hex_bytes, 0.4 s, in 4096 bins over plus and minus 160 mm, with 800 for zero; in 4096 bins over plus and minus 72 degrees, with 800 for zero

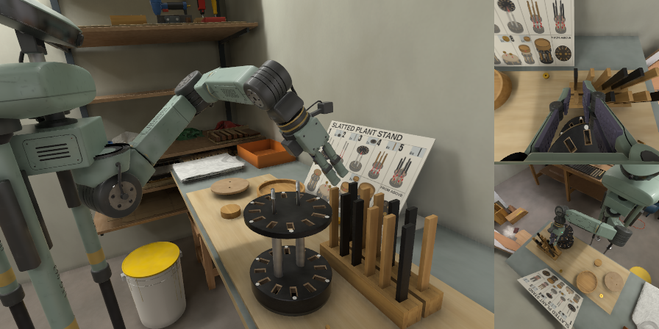R 170 225 586, 55 81 19, 36 -2 -93, 21. Base. Camera 1272, -3 31 95, 100 9 0

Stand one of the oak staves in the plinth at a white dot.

7E18098428208117FFD40800800800
